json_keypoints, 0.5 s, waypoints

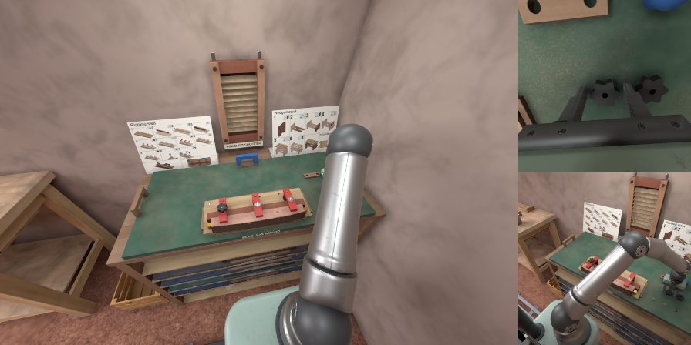R 535 -327 43, 0 0 -100, -1 -100 0, 55. Base. Camera 14 134 718, 71 -14 -69, -19 -98 0
{"arm": {"points": [535.7, -327.5, 163.3, 535.7, -289.8, 43.4, 535.1, -364.5, 43.2]}, "base": [0.0, 0.0, 0.000]}

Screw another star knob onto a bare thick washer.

{"arm": {"points": [535.3, -327.3, 163.7, 535.2, -313.7, 43.8, 535.1, -340.3, 43.7]}}
